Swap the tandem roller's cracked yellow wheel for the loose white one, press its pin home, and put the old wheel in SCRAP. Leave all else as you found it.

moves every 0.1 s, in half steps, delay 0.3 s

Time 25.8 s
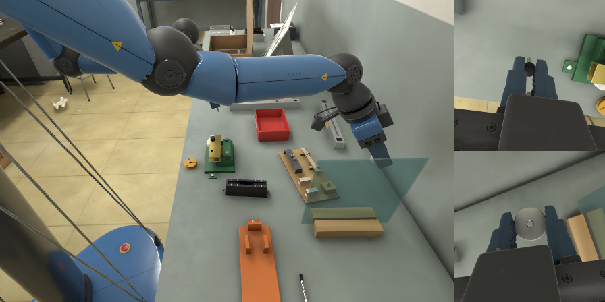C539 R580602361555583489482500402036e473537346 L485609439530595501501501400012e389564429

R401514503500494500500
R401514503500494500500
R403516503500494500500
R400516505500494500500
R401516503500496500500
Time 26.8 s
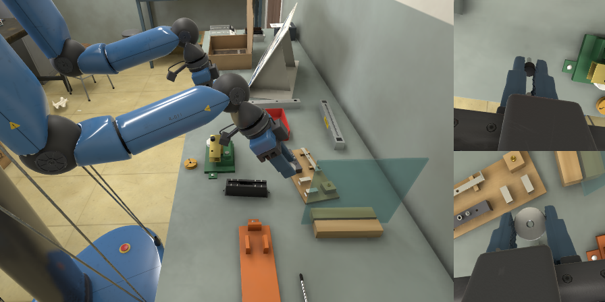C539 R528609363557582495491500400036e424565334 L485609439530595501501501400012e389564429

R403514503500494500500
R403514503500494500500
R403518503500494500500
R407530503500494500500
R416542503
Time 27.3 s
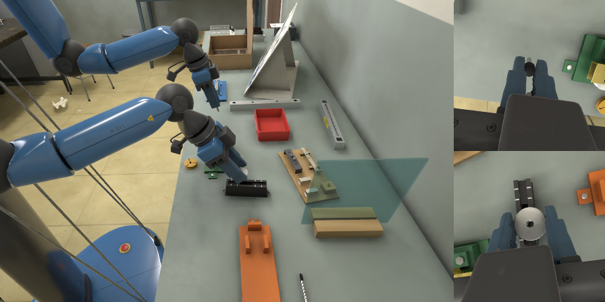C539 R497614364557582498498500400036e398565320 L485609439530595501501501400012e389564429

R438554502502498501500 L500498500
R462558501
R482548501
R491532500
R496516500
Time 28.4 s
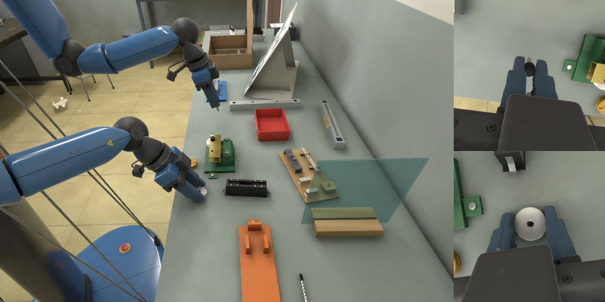C539 R476630365557582501501500400036e391562307 L485609439530595501501501400012e389564429

hold
hold
hold
R500500500498500504500
R497498501500500511500
R496496500499500517500
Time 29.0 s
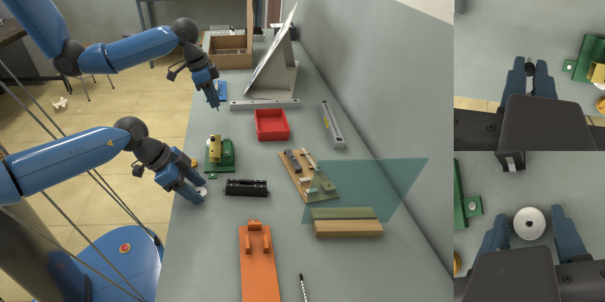C539 R476630365557582501501500400050e391562307 L485609439530595501501501400012e389564429

R492494499500500524500
R491492500500500530500
R489494500499500532500
R489492500499500532500
R489492500498500534500
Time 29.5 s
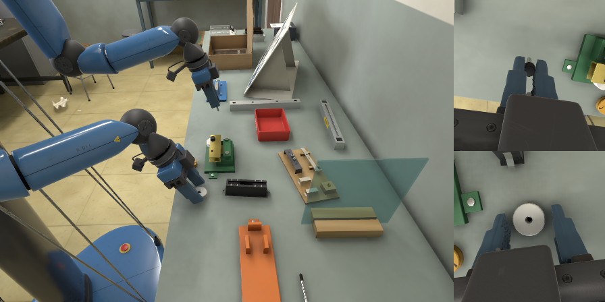C539 R475630365543590500501500400050e391563310 L485609439530595501501501400012e389564429

R488492502499500532500
R489490500500500530500
R491490500500500526500
R493494501500500520500
R496496500499502513500
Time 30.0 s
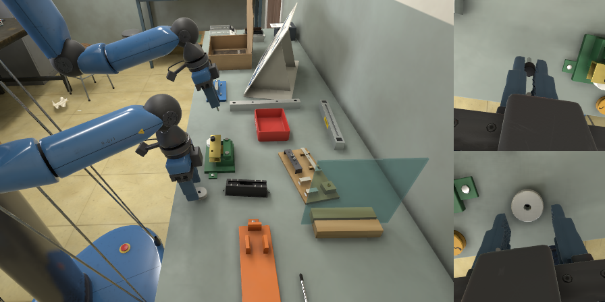C539 R472627365513599500501500400050e397565319 L485609439530595501501501400012e389564429

R498498499
hold
hold
hold
R502512501
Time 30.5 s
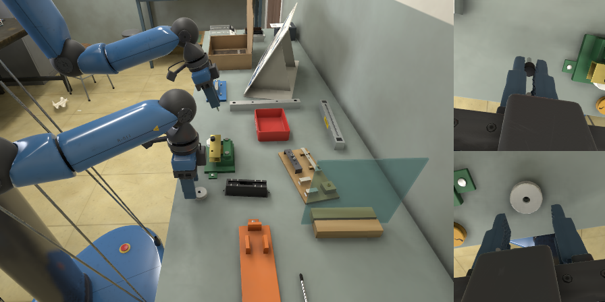C539 R471626365500600500501500400050e402566323 L485609439530595501501501400012e389564429

R504526502502498501500
R503528499
R502524501500500500500
hold
R500502500
hold
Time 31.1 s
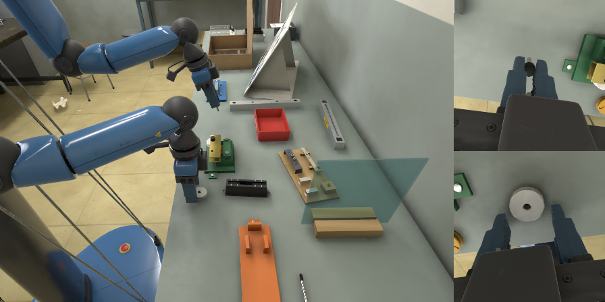C539 R471631365500600500502500400050e403566324 L485609439530595501501501400012e389564429

R500500500500500500460
R500500500500500500460
R500500500500500500460
hold
R500500500500500500462
hold
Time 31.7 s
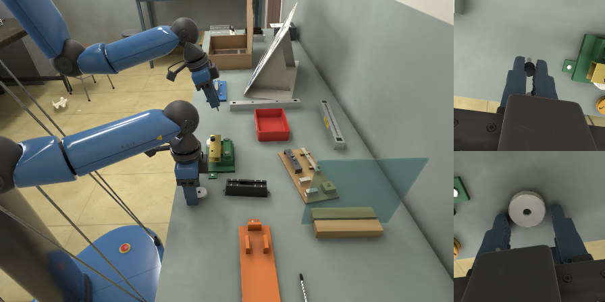C539 R471632365500600500501500400050e403566324 L485609439530595501501501400012e389564429

hold
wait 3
R500480500
R498460504
R494456528
R492460558
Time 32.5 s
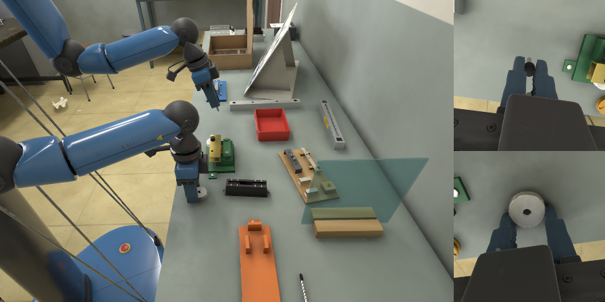C539 R471632365500600500501500400036e403566324 L485609439530595501501501400012e389564429

R491476581
R488494593
R489502587
R493502571
R507500549
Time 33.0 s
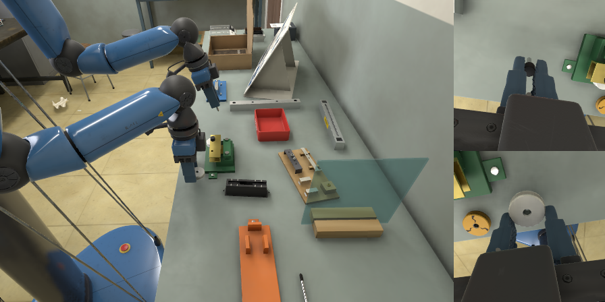C539 R470623376500600500501500400036e408566326 L485609439530595501501501400012e389564429

R519498526
R515500511
R506500502
hold
hold
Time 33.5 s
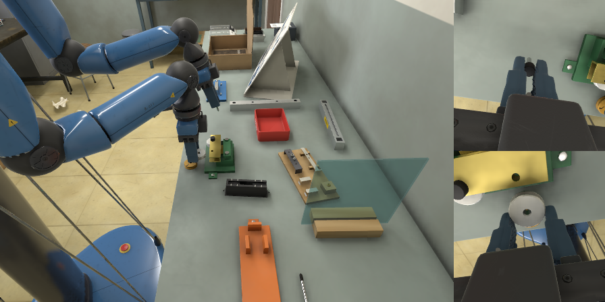C539 R471623394500600500501500400036e416566335 L485609439530595501501501400012e389564429

R511500500
R524500500
R530500500 L500500500
R528500501501500498510
R515498500501502498506
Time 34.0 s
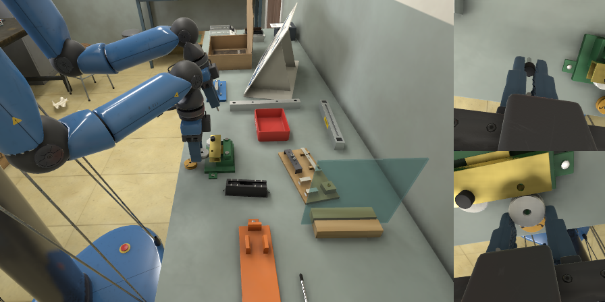C539 R473623394500600500501500400036e417566336 L485609439530595501501501400012e389564429

hold
hold
hold
R491500500
R485500500
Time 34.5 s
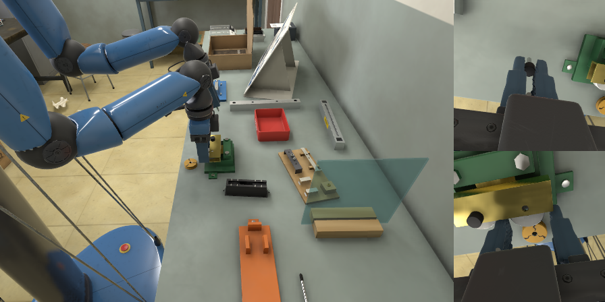C539 R477623394500600500500500400046e420565338 L485609439530595501501501400012e389564429

R483500499
R485500500
R489500500
hold
hold
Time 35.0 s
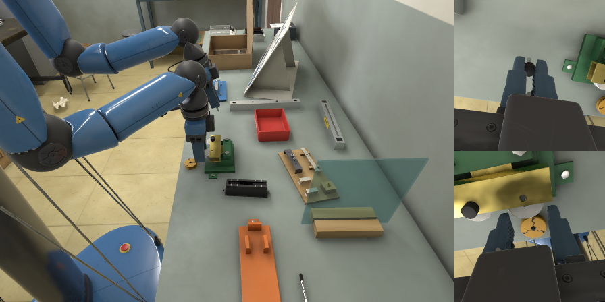C539 R474623394500600500500500400042e418565336 L485609439530595501501501400012e389564429

R502500501500500500480
hold
hold
R498498499
hold
hold
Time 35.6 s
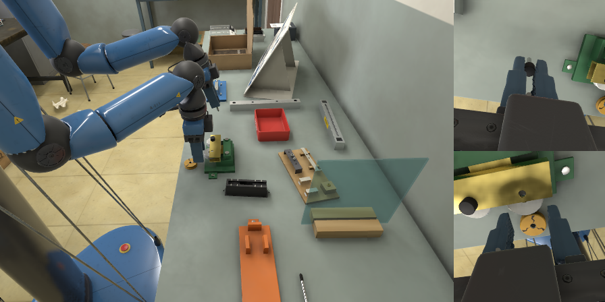C539 R474623394500600500500500400038e417566336 L485609439530595501501501400012e389564429

R500500500
R504500500
R509500500
R511500500
R511500500
hold
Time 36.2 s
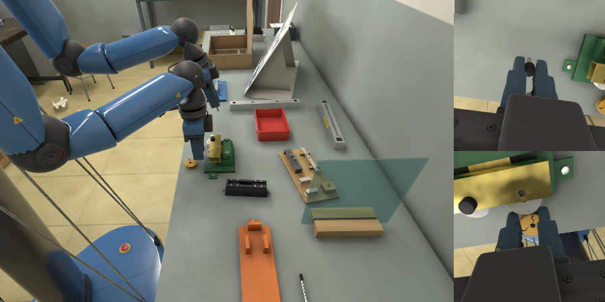C539 R474623394500600500500500400022e418565336 L485609439530595501501501400012e389564429

hold
hold
hold
R481492498
R466484494500498500540 L499500497
R473476473501494492540 L499498482499500502500
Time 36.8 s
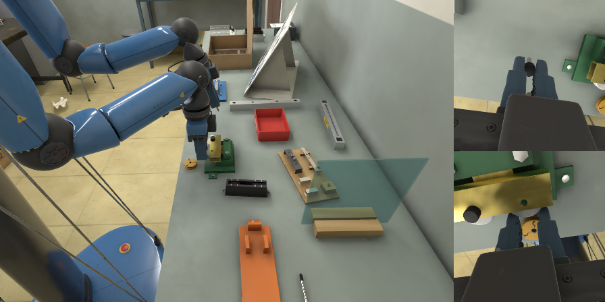C539 R476623394500600500500500400022e419565337 L485609439530595501501501400012e389564429

R487468449502488481540 L497498462499500506500
R498462429504484476540 L497498437500502511500
R507460418505482474540 L496498420500502515500
R511458415503482473540 L496498409499500517500
R511458415504482471530 L496496404499500517500
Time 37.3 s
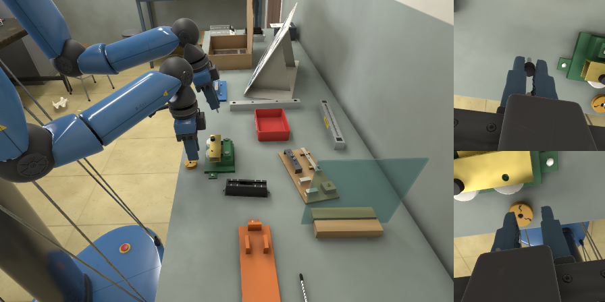C539 R470618388507600501505501400036e411566329 L485609435528596501501500400012e389563428

R511458420504482471500 L495496406499500517500
R510460428503484473500 L496498409497500516500
R507470444502488479500 L496500420498500514500
R504480460499492487500 L497504436499500513500
R502490479499496493500 L499514456500500511500
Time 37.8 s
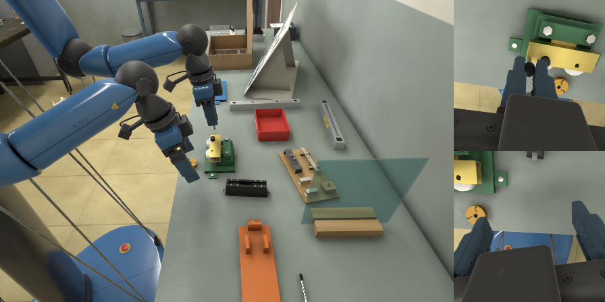C539 R473605363534593511525502403094e385562312 L483608407511599501501501400012e400560420

L500520474498500510500
L502514490
L501504498
hold
hold
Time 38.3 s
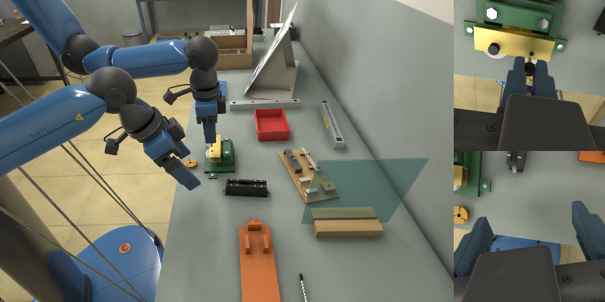C539 R474601356542590513530500405094e379560312 L483611394500600500501500400012e406557415

L498506499
L500514500
L500518500
L500518500
L498520499
